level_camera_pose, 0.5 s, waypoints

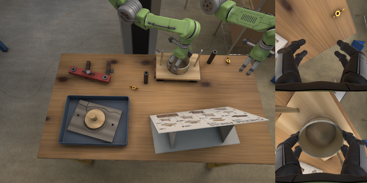R 212 885 586, 1 100 -1, 69 0 73, 100, tips 19 -58 148, 18 58 148, -18 57 148, -18 -56 148. L 550 832 530, 3 100 -3, 63 0 77, 85, tips 18 50 146, 18 -50 147, -18 -50 147, -18 50 147. Base. Camera 1790, -2 91 42, 100 2 0
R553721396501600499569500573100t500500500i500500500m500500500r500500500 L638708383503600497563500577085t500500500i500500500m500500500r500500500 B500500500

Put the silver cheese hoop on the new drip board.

R552721397502600499568499573085t500510501i501485501m501486501r501512501 L638708383504600497563500577084t500501500
